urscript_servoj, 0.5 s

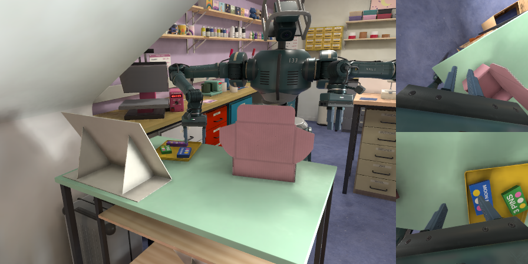R joints 87 76 -105 117 -101 72 -149, 379 -342 80, 5 1 -100, 20 -98 0, 72. L joints 92 58 -87 119 83 -88 98, 434 230 203, 20 1 -98, 58 -81 11, 24. Torso joints 406. Base. Camera 1531 104 484, -90 -34 -28, -34 94 -2
servoj([1.5249, 1.3269, -1.8396, 2.0487, -1.7562, 1.2562, -2.5928]) # right
rq_move(88) # right
servoj([1.6023, 1.0104, -1.5191, 2.0783, 1.4444, -1.5418, 1.7026]) # left
rq_move(198) # left
set_torso([0.406])
set_base([0.000, 0.000, 0.0000])

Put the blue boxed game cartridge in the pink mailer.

servoj([1.4906, 1.4404, -1.8402, 1.9641, -1.7235, 1.2414, -2.8441]) # right
servoj([1.6012, 1.0084, -1.5212, 2.0796, 1.4400, -1.5414, 1.7035]) # left
set_base([0.000, 0.000, -0.0003])
